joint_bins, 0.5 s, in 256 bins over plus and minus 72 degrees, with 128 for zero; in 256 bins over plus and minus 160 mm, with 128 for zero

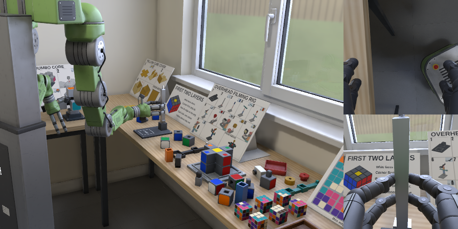R joints -28 9 6 72 71 54 -8, 680 -86 143, 95 -32 2, -32 -95 0, 13, tips 19 -12 146, 18 17 146, -18 17 146, -18 -13 145. L joints 38 -33 21 125 148 128 160, 315 306 44, 29 -7 -96, -49 -87 -8, 126, tips 18 74 147, 18 -74 147, -18 -74 147, -18 74 147. Torso joints 665. Base. Camera -747 -1162 680, 78 55 -31, 58 -81 3

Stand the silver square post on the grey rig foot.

128 128 128 128 128 128 128 0 128 128 128 128 128 128 128 128 128 128 128 128 128 128 128 128 128 128 128 255 128 128 128 128 128 128 128 128 128 128 128 128 128 128 128 128
